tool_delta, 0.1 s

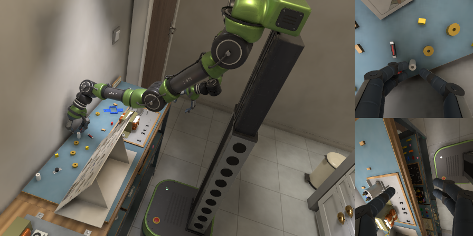R 213 879 1215, -33 94 8, 86 34 -38, 72, tips 0 -45 146, 12 44 147, -12 44 147. L -305 945 951, 0 100 0, -69 0 -72, 21, tips 0 19 146, 12 -19 147, -12 -18 147. Base. Camera 1021, 13 62 77, 98 -21 0

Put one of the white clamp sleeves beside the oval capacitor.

R500500500500500500499t500500500i500500500m500500500 L499499509500500500501t500500500i500500500m500500500 B500500500
